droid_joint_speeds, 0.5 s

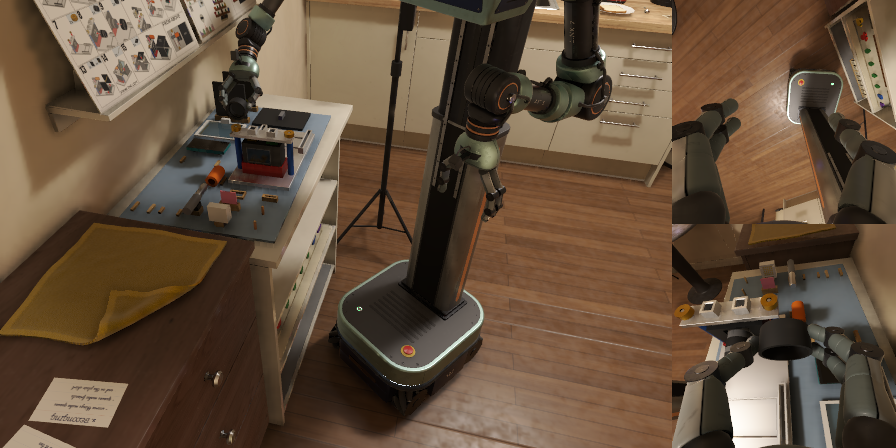R joints -45 67 81 160 -40 -26, 339 -483 177, 59 52 -61, 61 -79 -8, 49, tips 0 -33 145, 12 32 146, -12 35 147. L joints -28 8 139 8 -110 97, 252 251 222, 0 0 -100, 0 -100 0, 100, tips 0 60 146, 12 -58 147, -12 -58 147. Torso joints 900. Base. Camera 973 662 789, -52 -58 -63, -76 65 2

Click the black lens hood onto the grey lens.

[0.01, -0.50, -0.05, -0.39, -0.01, -0.13, 0.73, 0.000, 0.000, 0.000, 0.000, 0.000, 0.000, 0.000, 0.000, 0.000, 0.00, -0.01, 0.00, -0.01, 0.00, 0.00, 0.20, 0.000, 0.000, 0.000, 0.000, 0.000, 0.000, 0.000, 0.000, 0.000, 0.000, 0.000, 0.000, 0.000]
